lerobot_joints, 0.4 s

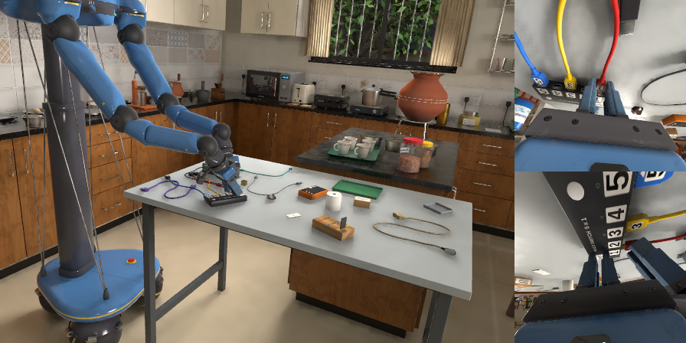R joints -1 32 53 28 -62 -55, 704 -109 40, 39 42 -82, -75 66 -1, 12. L joints -22 36 48 10 -61 -24, 660 -55 26, 30 -28 -91, 68 73 0, 19. Torso joints 705. Base. Camera 1101 -1439 556, -23 93 -30, 96 26 6
{"right_j1.pos": -1.3, "right_j2.pos": 32.4, "right_j3.pos": 52.9, "right_j4.pos": 27.9, "right_j5.pos": -62.4, "right_j6.pos": -55.3, "right_grip.pos": 12, "left_j1.pos": -21.9, "left_j2.pos": 36.0, "left_j3.pos": 48.0, "left_j4.pos": 9.9, "left_j5.pos": -61.4, "left_j6.pos": -24.3, "left_grip.pos": 20, "t1.pos": 705.4, "forward.pos": 0.0, "left.pos": 0.0, "turn_left.pos": 0.0}

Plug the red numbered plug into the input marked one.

{"right_j1.pos": -1.5, "right_j2.pos": 33.7, "right_j3.pos": 48.1, "right_j4.pos": 28.1, "right_j5.pos": -60.3, "right_j6.pos": -56.5, "right_grip.pos": 13, "left_j1.pos": -22.0, "left_j2.pos": 37.6, "left_j3.pos": 44.8, "left_j4.pos": 10.3, "left_j5.pos": -59.8, "left_j6.pos": -24.7, "left_grip.pos": 0, "t1.pos": 704.5, "forward.pos": 0.0, "left.pos": 0.0, "turn_left.pos": 0.0}
